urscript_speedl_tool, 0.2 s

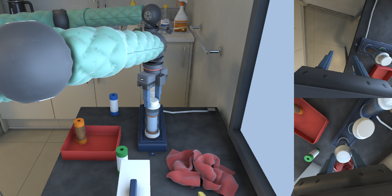R 21 448 789, 0 100 0, 65 0 76, 51. L 21 414 1139, 0 100 0, 0 0 -100, 60. Camera 1416, 0 48 88, 100 0 0

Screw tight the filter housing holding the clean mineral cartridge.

speedl(in_tool([-0.001, 0.000, -0.001, 0.01, 0.00, -2.12]), a=5) # right
rq_move(138) # right
speedl(in_tool([0.000, 0.000, 0.000, 0.00, 0.00, 0.00]), a=5) # left
rq_move(117) # left
